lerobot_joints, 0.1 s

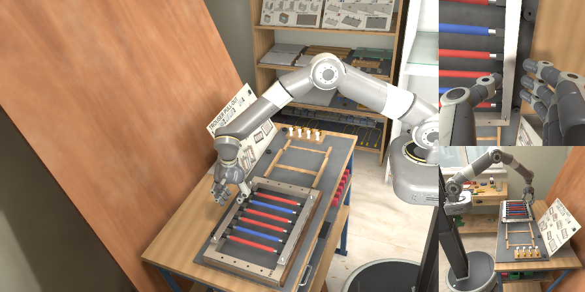R joints 1 53 17 76 -35 59 17, 729 104 982, 5 -1 -100, 98 -21 5, 31, tips 0 -29 176, 30 27 178, 0 26 178, -30 27 178. Torso joints 878. Base. Camera 372 1226 2060, 26 -78 -58, -97 -23 -12
{"j1.pos": 0.9, "j2.pos": 53.2, "j3.pos": 16.6, "j4.pos": 76.1, "j5.pos": -34.7, "j6.pos": 59.1, "j7.pos": 17.4, "grip.pos": 21, "thumb_x.pos": 0.0, "thumb_y.pos": -28.6, "thumb_z.pos": 175.7, "index_x.pos": 30.3, "index_y.pos": 26.5, "index_z.pos": 178.2, "middle_x.pos": 0.0, "middle_y.pos": 26.1, "middle_z.pos": 178.1, "ring_x.pos": -30.3, "ring_y.pos": 26.8, "ring_z.pos": 178.4, "t1.pos": 877.5, "forward.pos": 0.0, "left.pos": 0.0, "turn_left.pos": 0.0}

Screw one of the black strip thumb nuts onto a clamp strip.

{"j1.pos": 0.9, "j2.pos": 53.2, "j3.pos": 16.6, "j4.pos": 76.1, "j5.pos": -34.7, "j6.pos": 59.1, "j7.pos": 17.4, "grip.pos": 63, "thumb_x.pos": 0.0, "thumb_y.pos": -69.1, "thumb_z.pos": 181.5, "index_x.pos": 30.3, "index_y.pos": 82.9, "index_z.pos": 179.0, "middle_x.pos": 0.0, "middle_y.pos": 67.2, "middle_z.pos": 182.8, "ring_x.pos": -30.3, "ring_y.pos": 85.2, "ring_z.pos": 177.2, "t1.pos": 877.5, "forward.pos": 0.0, "left.pos": 0.0, "turn_left.pos": 0.0}
